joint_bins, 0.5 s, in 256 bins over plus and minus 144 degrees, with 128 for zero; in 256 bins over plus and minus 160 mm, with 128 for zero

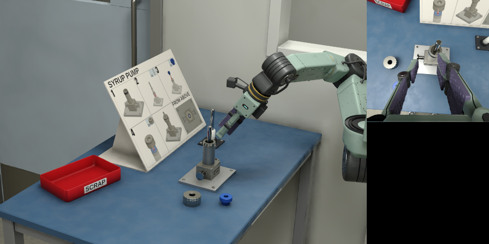R joints 71 108 -52 137 -84 90 68, 614 28 178, 58 1 -81, 7 -100 5, 36. Torso joints 564. Camera -19 1483 852, 43 -82 -38, -88 -47 2

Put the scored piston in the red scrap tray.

130 123 120 132 110 122 132 76 129
